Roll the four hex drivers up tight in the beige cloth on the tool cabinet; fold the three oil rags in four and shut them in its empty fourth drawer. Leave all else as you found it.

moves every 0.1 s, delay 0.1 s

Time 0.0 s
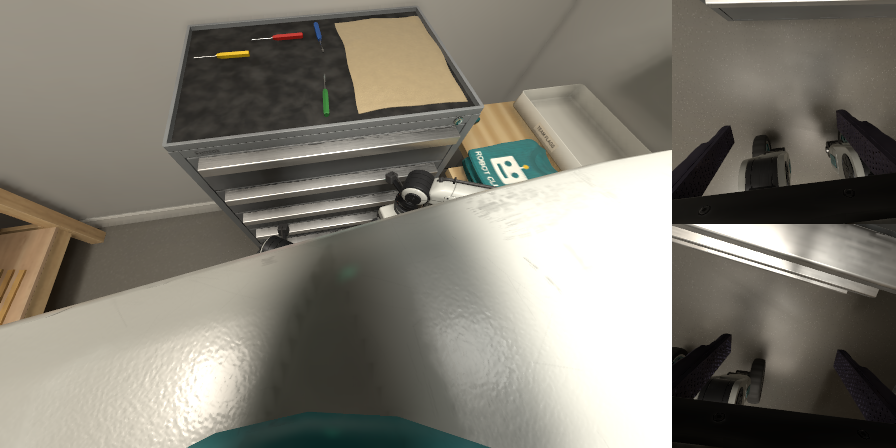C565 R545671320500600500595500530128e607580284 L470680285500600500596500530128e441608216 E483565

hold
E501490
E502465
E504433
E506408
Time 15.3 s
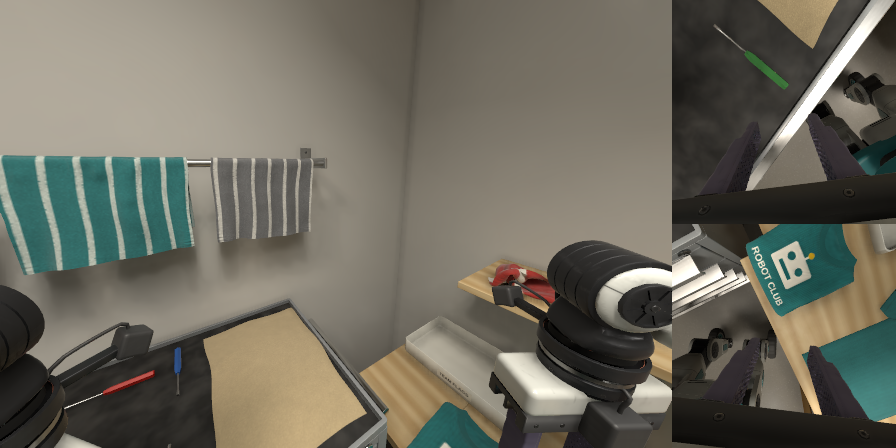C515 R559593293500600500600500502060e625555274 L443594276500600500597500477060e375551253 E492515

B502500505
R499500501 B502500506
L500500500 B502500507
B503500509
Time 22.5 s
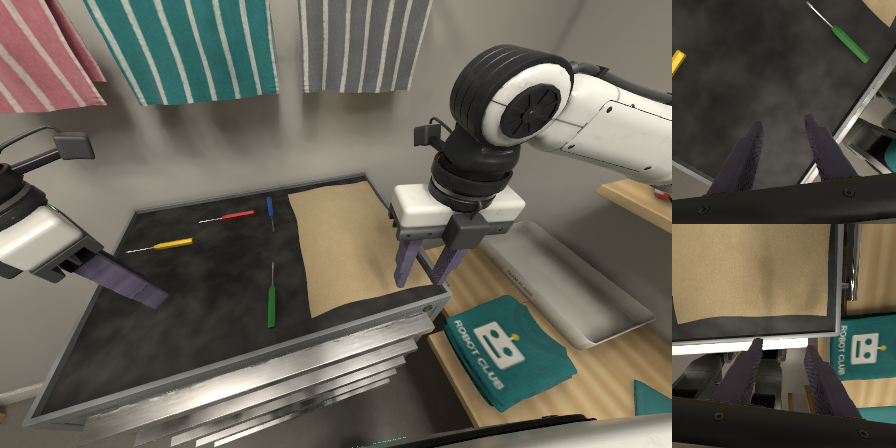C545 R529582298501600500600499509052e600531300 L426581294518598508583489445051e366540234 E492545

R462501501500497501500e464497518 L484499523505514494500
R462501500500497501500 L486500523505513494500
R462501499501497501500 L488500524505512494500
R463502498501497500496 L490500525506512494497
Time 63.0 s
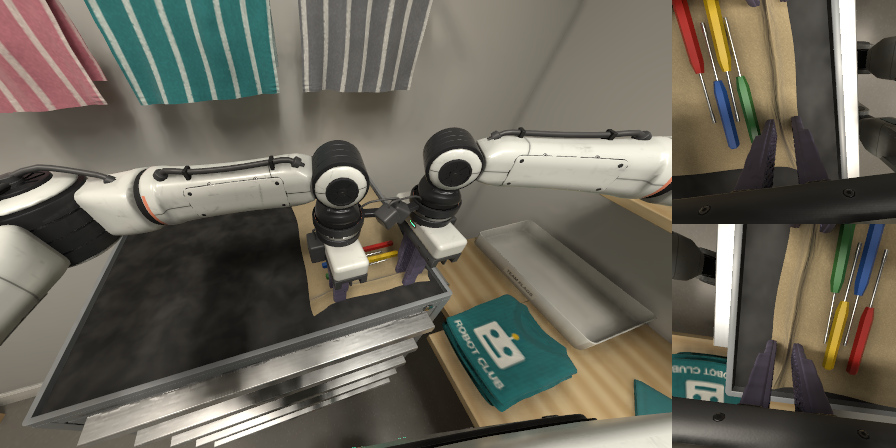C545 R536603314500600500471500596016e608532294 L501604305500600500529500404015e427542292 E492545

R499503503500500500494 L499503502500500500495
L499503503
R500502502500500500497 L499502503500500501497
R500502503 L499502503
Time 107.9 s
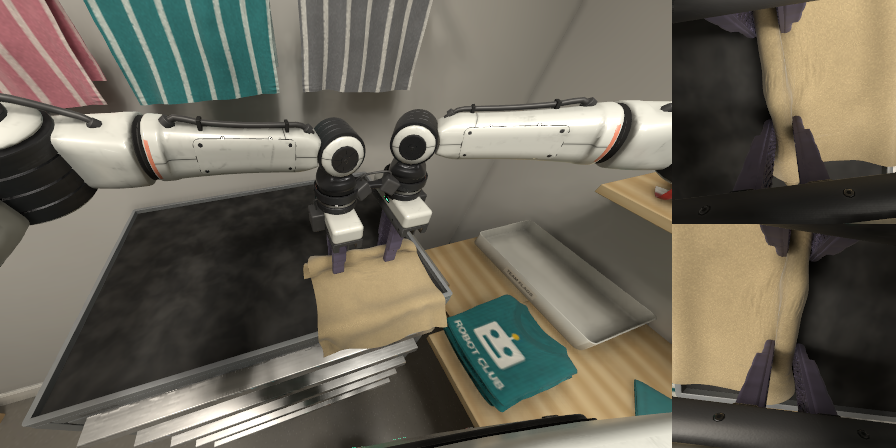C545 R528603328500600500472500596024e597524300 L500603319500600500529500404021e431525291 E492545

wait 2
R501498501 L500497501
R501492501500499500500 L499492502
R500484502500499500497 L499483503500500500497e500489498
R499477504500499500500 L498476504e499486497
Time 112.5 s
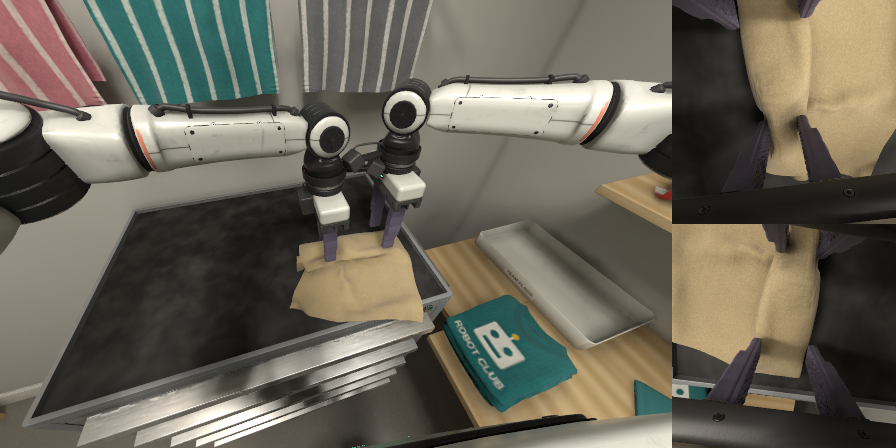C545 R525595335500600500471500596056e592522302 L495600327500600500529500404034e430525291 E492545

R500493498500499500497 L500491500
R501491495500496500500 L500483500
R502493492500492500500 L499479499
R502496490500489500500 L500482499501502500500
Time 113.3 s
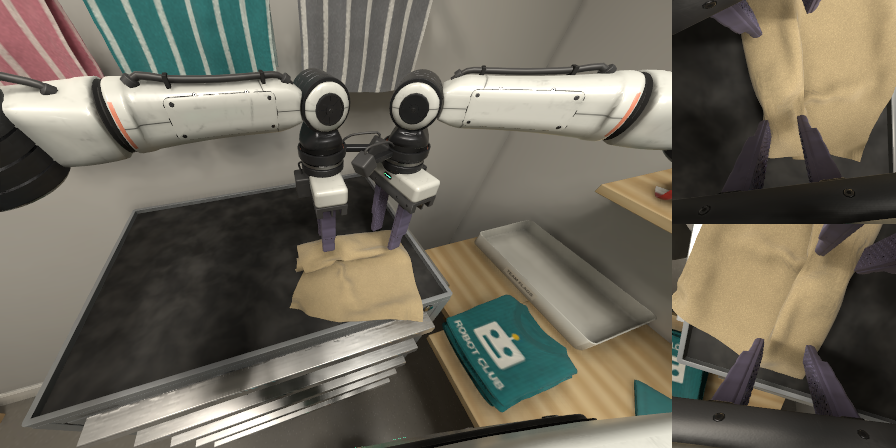C545 R526591329500600500448500586047e596520300 L495590325500600501518500402034e428520290 E492545

R502501487500484500497 L494499489500515500497e490496497
R501501487500485499500 L493499487500515500500
R501501486500485499497 L493498486500515500500
R501501486499485500500 L493498486500515500500
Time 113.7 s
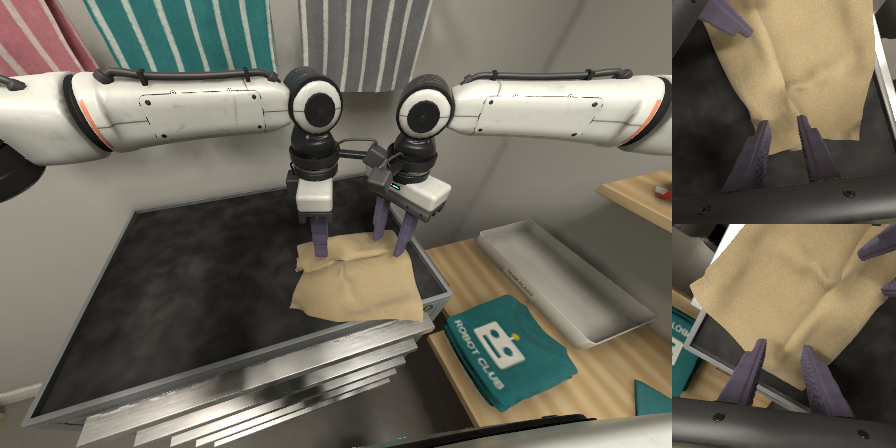C545 R527592324500600501431500573044e598521299 L492589321500600501498501400034e424519289 E492545

R502501486499485500497 L493499486499514500500
R502501485500484500500 L494500487499514501500
R502501485500484500497 L494500488500515501500
R502502485500485500500e504499497 L495501489500515500500
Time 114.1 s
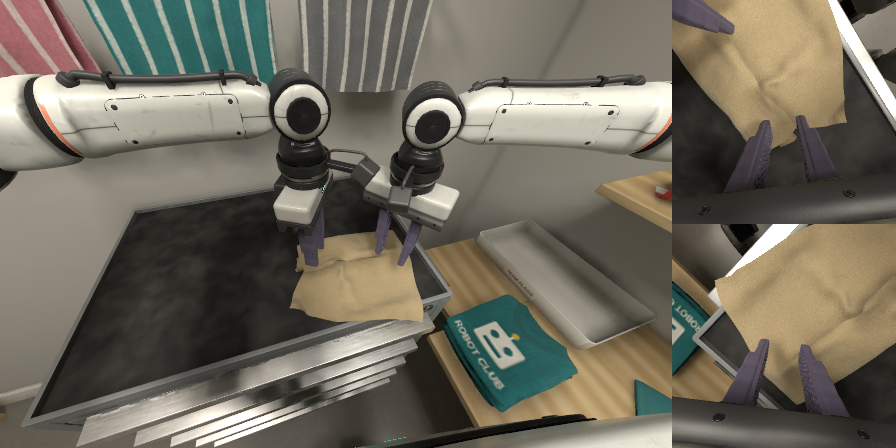C545 R528592317500600500416500554038e600522298 L490589315500600500476500403031e420519287 E492545

R501503484500485500497e504498497 L496502490500515500500
R501505482499485500500 L496502490500514500500
R503508480499485500497 L496503490499514500500
R503511479500485500500 L496505491499515500500
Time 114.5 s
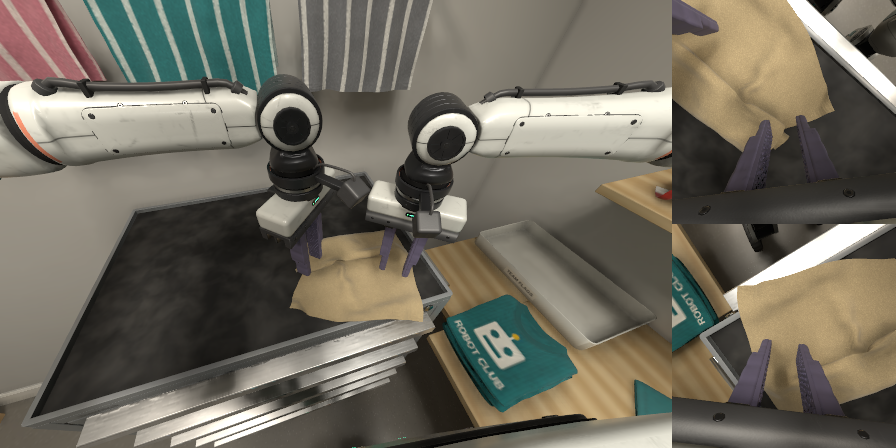C545 R528594310500600500406500533032e602522297 L488589310500600501455501411031e416520286 E492545

R502513481500485500497 L496506492500515500497
R501514486499486500500 L496506492500515500500e494501498
R501513492499489500497 L497506492500515500500
R501512497500494500500 L497507492500514500500
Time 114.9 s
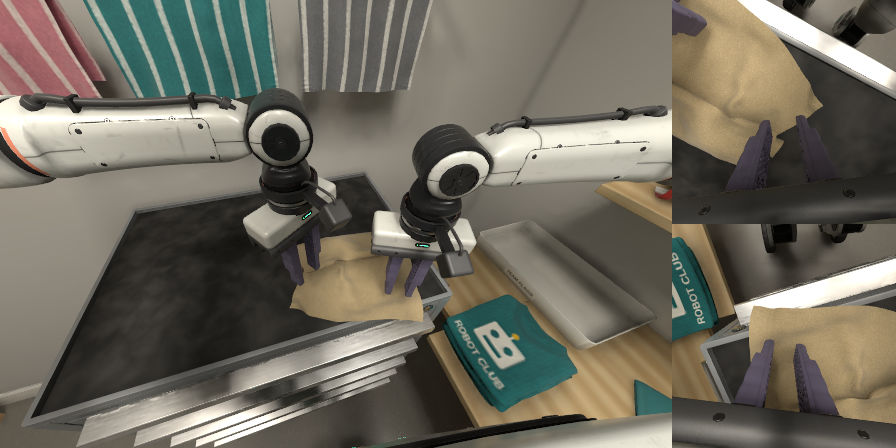C545 R529600302500600500400500509023e604525296 L486592306500600500433501426030e413522286 E492545

R500511499500498500497 L497508492500513500500
R500508500 L498506494500511500500
R500505500500500500497 L499504496500507500500
hold
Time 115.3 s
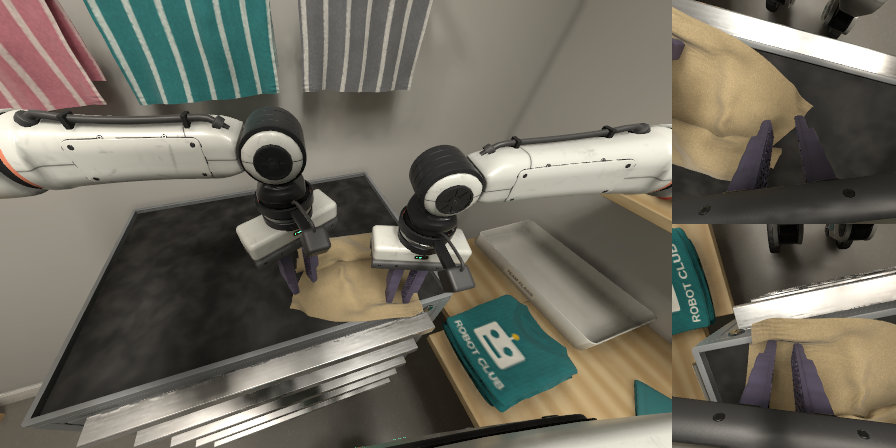C545 R530604301500600500400500505017e604527297 L485595303500600501421501439028e411524285 E492545

R500503500500500500497
hold
hold
R500503502
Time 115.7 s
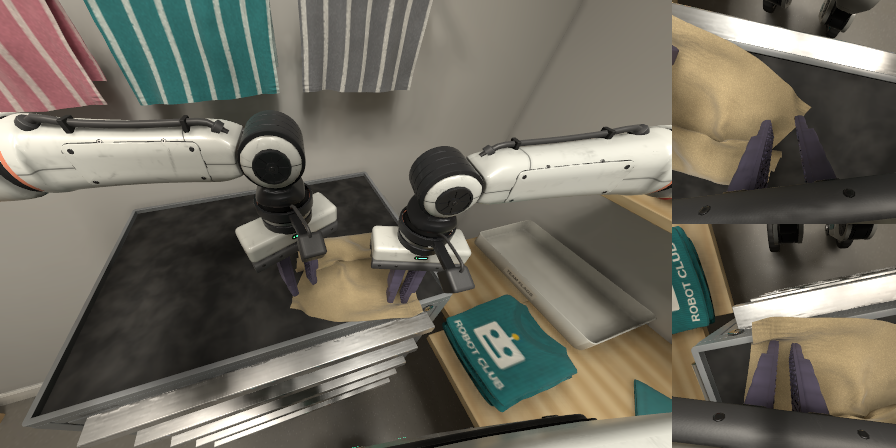C545 R529604301500600500400500505015e604527297 L485595303501600501420501440028e411524285 E492545

R501503505
R501503510
R501503515
R501503518
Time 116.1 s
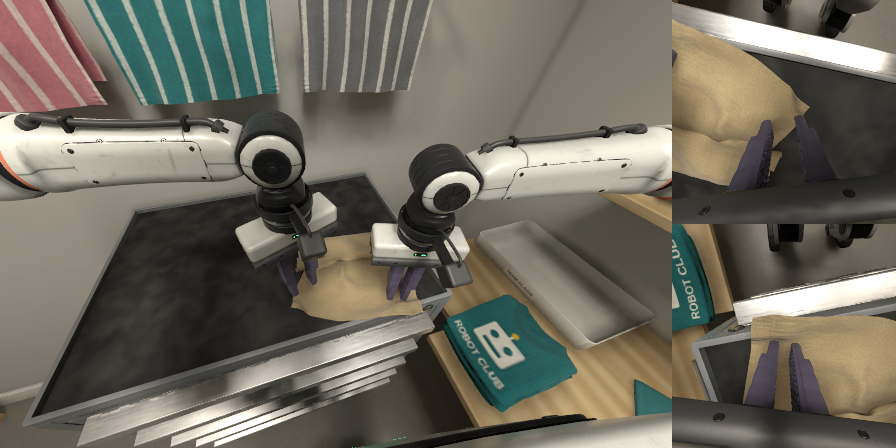C545 R530604304500600500400500505014e604528297 L485595303500600501420501440028e411524286 E492545

R501503519
R501503520e496499502
R501502521e496498502
R500502519
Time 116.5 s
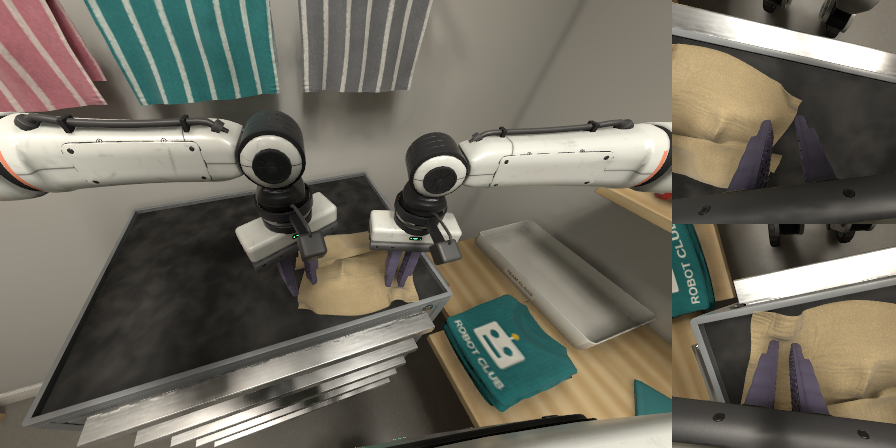C545 R530603312500600500400500505014e603527298 L485595303500600501420501440028e411524286 E492545

R500502515
R501498509
R501493504500500500504
R501488500500496500500
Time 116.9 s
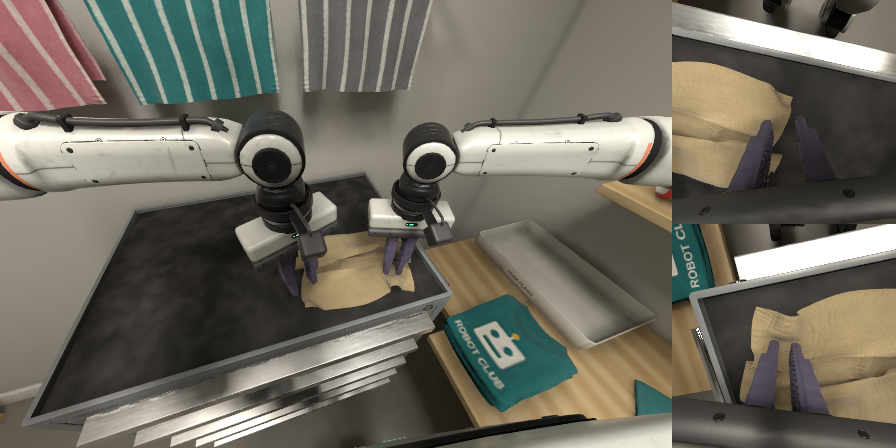C545 R530603317500600500400500505014e602527298 L485595303500600501420501440028e411524285 E492545

R504486495500491500512
R510486488501486500500
R514488482500484500500
R514492483500488500500
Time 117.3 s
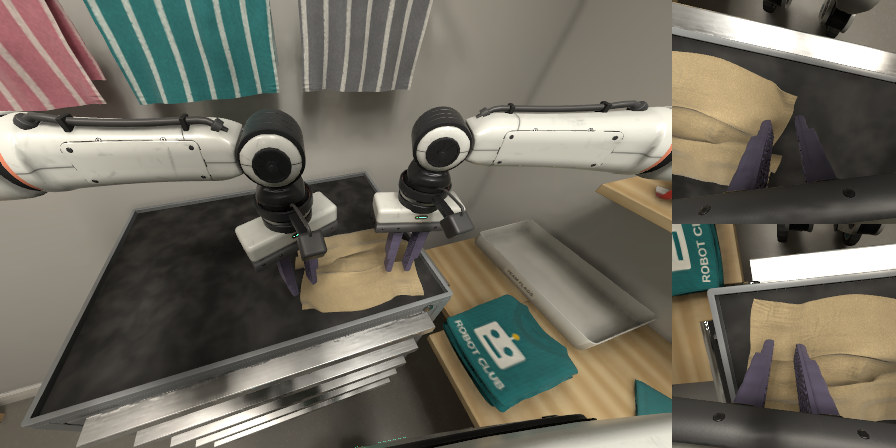C545 R532597315500600500400500492026e605525296 L485595303501600501420501440028e411524285 E492545

R509496489500493500500
R504498495
R501499499499499500503
R500500500
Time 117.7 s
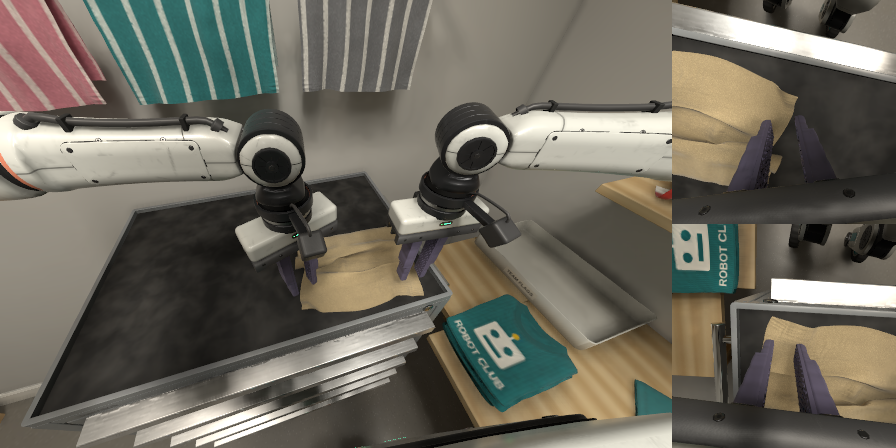C545 R536595309500600501402500480026e610525292 L485595303501600501420501440028e411524285 E492545

hold
hold
hold
hold
R501501499501499500500 L501501499500502501500
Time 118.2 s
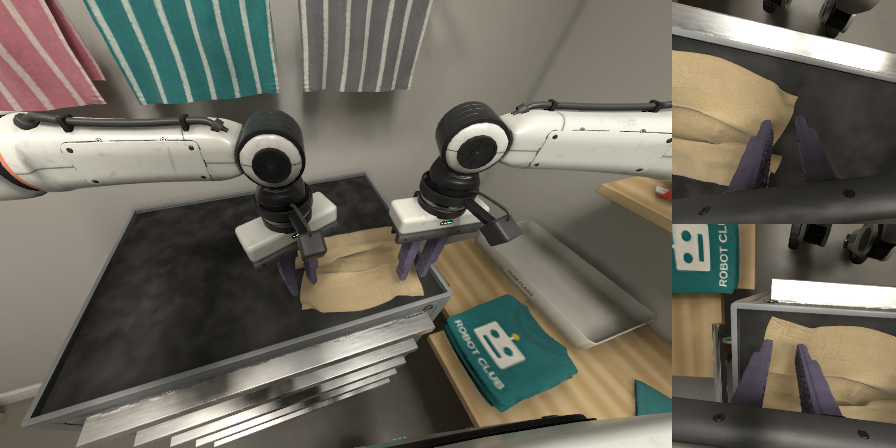C545 R536595310500600500402500479029e610525292 L485595303500600501420501440028e411524285 E492545

R501502497501497500497 L502501497500505501500
R501504495502495500500 L504501495501509501500
R501505493503493501500 L505502494502512500497
R502505493503492501500e505500495 L505503494502514501500
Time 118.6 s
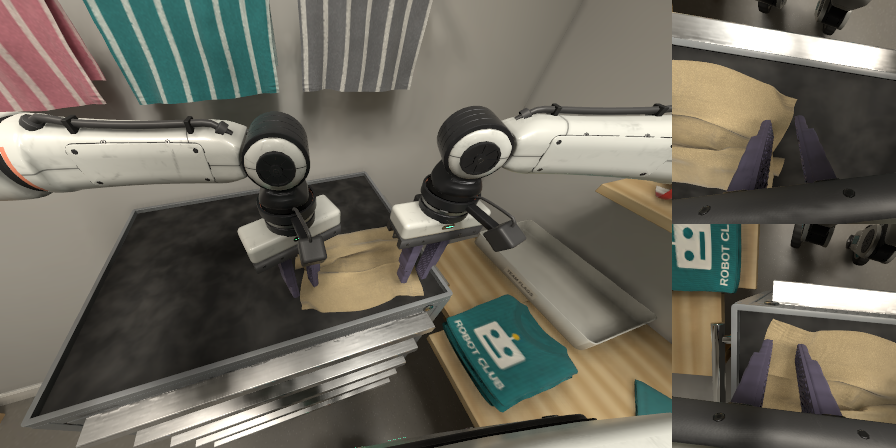C545 R537596308500600502403500475029e610526292 L485595302499600501416500446028e412524286 E492545

R501505494503492501500e506499495 L505503494502514501500
R501506495503492501500 L505505495502514501500
R500506497502493501500 L504506496502514501500
R500506499502495500500 L503506497502514501500
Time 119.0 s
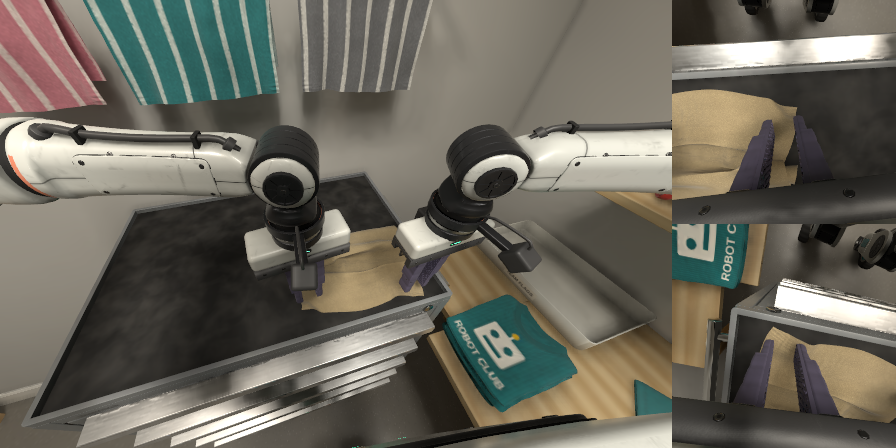C545 R537599306498600507407500463026e613526289 L488597299499600505406500465025e414525287 E492545

R500506499501497500497 L502506498502514501500e500498500
R500506499500498500500 L501507499502511500500
R500506500 L501507500501508500500
R500506501 L500508500
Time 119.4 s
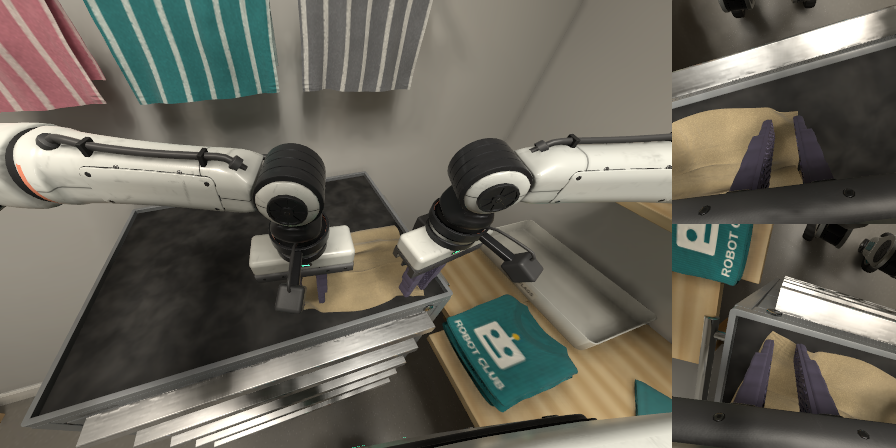C545 R537601305497600508409501458023e613528289 L489600298499600508401500486025e415525287 E492545

R500506501 L500509500500501500500
R500504500 L500508499
R500503500 L500505500500500500497
L500503501500500500496
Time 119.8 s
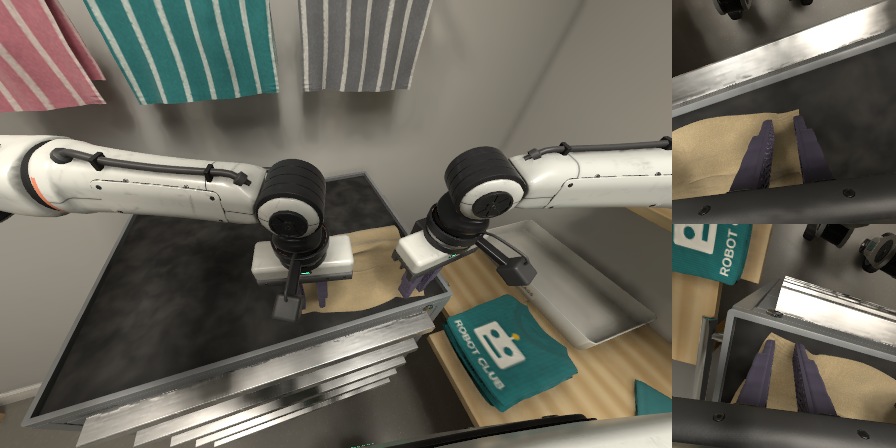C545 R537603305497600508409501458023e613529290 L489603298499600508401500489025e415527287 E492545

L500503500500500500508
hold
hold
hold
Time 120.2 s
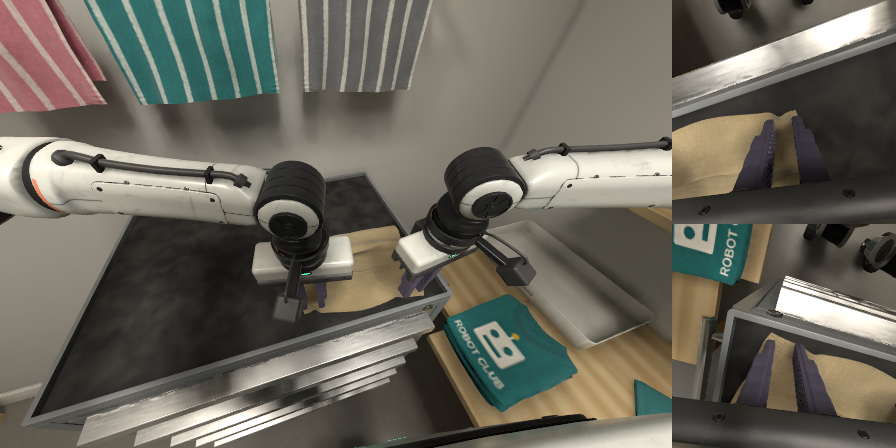C545 R537603306497600508409501458023e613529290 L489603298499600509401500489023e415527288 E492545

hold
hold
R500503500500500500495 L499503501500500500496
hold
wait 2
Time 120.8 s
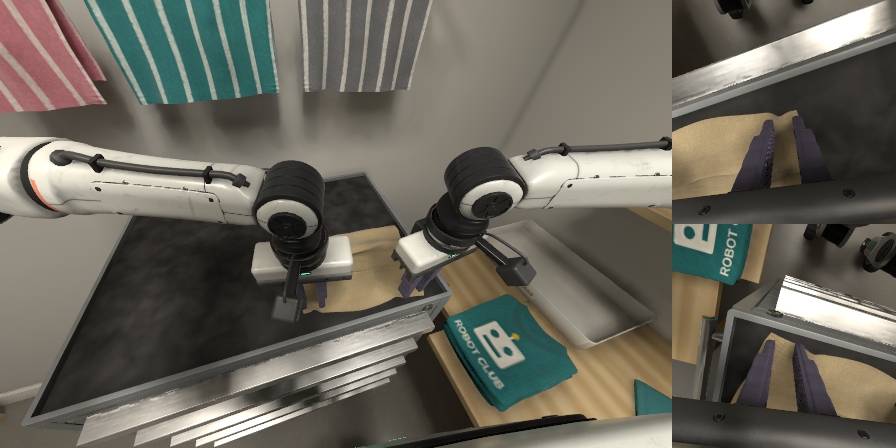C545 R537603306497600508409501458018e613529290 L489603298499600509401500489019e415527288 E492545

hold
hold
R500503499500500500497 L500503500500500501496
hold
R500503499500500500497 L500503500500499500496
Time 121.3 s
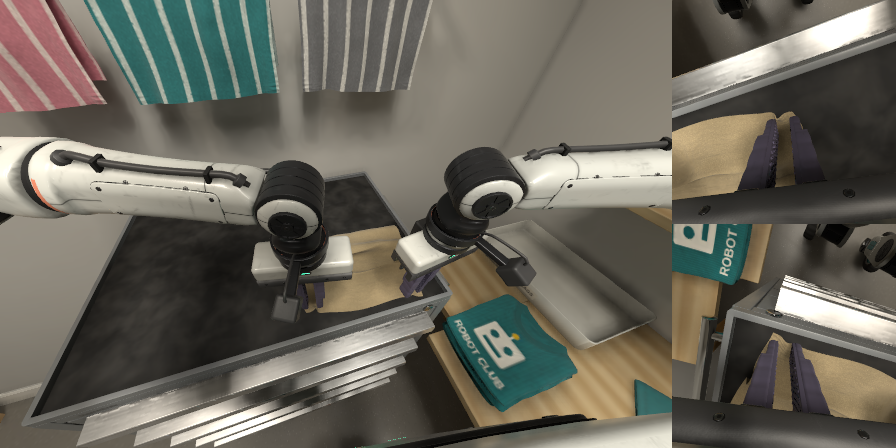C545 R537603305497600508409501458016e613529290 L489603298499600509401500489016e415527288 E492545

L501503501
R499503499499500500497 L501503501500500500497
hold
R499503499500500500497 L501503500500500501497
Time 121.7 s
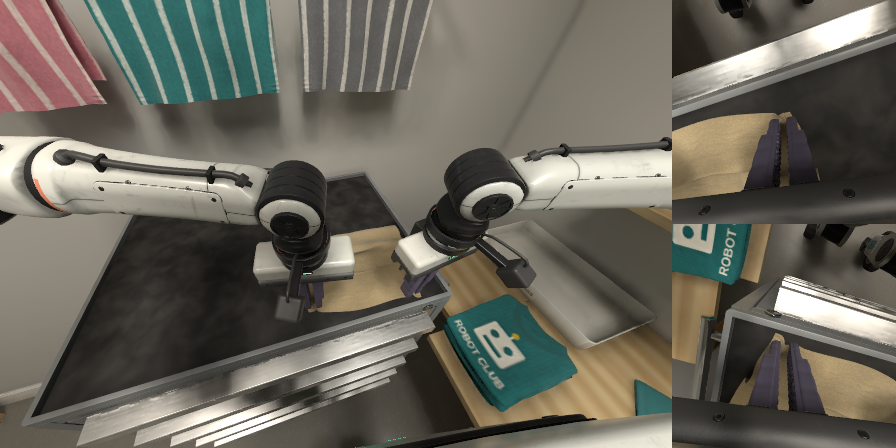C545 R537603305497600508409501458010e613529290 L489603298499600509401500489008e415527288 E492545

hold
R499503499500500500497 L501503500500500500497
L501503500
L501503500
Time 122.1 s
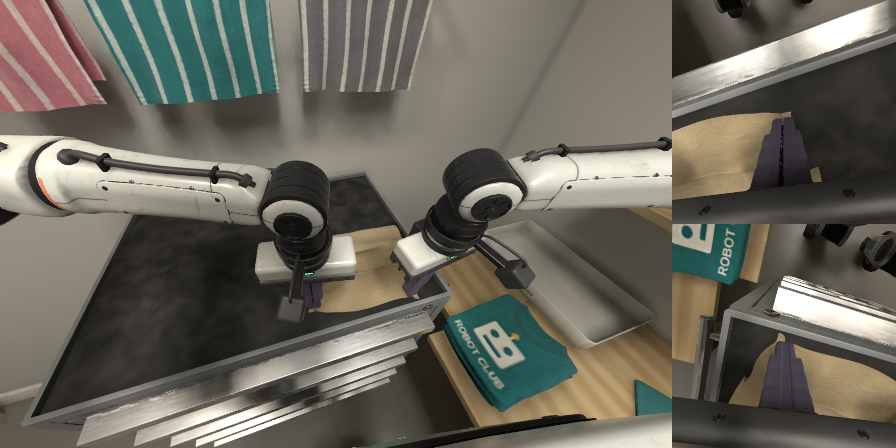C545 R536603305497600509409501458000e612528290 L490603298499600509401500489001e416527288 E492545

L501503500499500500504
hold
hold
hold
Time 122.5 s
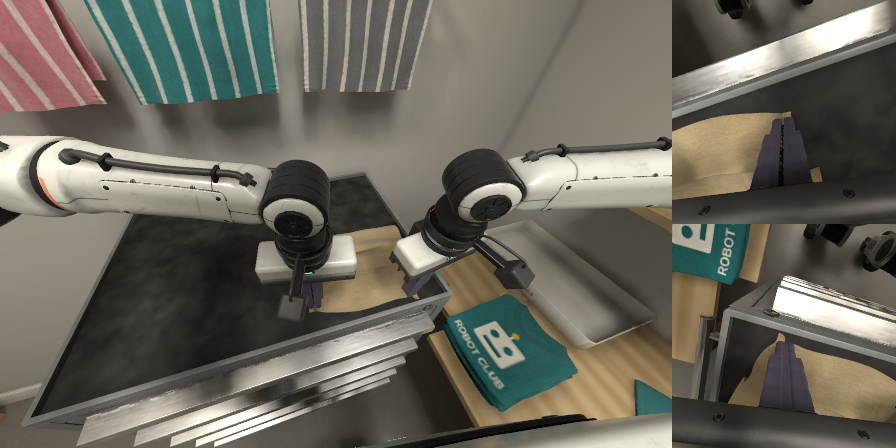C545 R536603305497600509409501458000e613528290 L490603298499600508401500489002e416527288 E492545

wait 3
R500501500498501500510
R500500500497502500526
R500497501496504499500
R500494502495505498524
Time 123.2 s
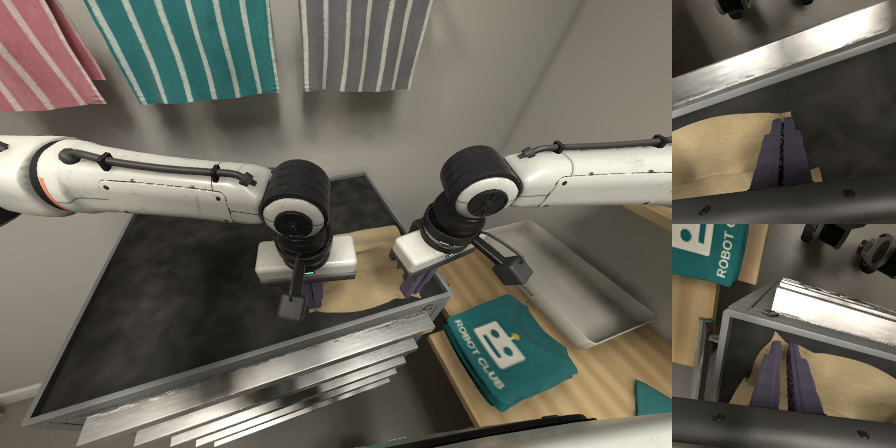C545 R536603305498600506408500460019e612528291 L490603298499600508401500489002e416527288 E492545

R499494503496504498500
R499497503497502499500
R499499504
R499501504
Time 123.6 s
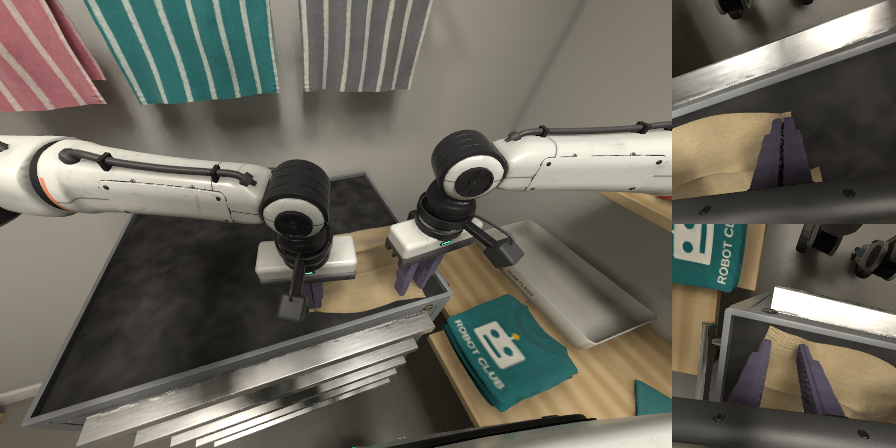C545 R536601306500600500407500464032e610527293 L490603298499600508401500489002e416527288 E492545

R499501503
R500501502
R500504501
R500508500
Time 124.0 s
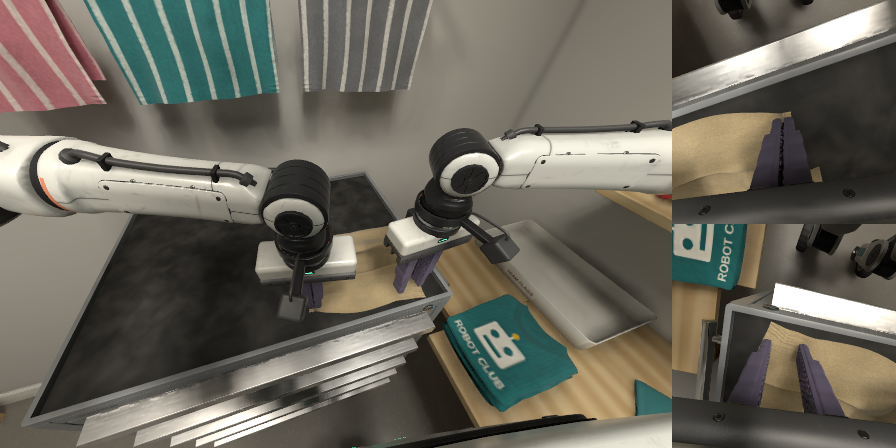C545 R536602307500600500407500464032e609528293 L490603298499600508401500489002e416527288 E492545

R500507500
R500505501
hold
R500503500500500499493
hold
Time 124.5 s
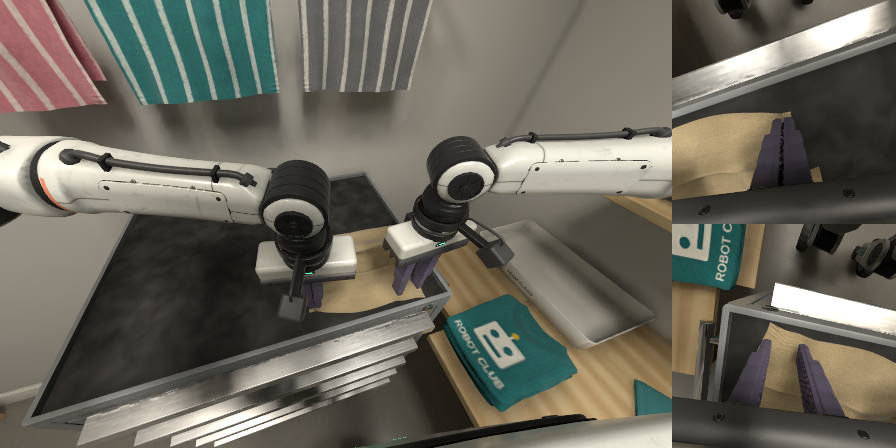C545 R536603307500600500407500464032e609529293 L490603299499600508401500489002e416527288 E492545

hold
hold
hold
hold
R500503501500500500497
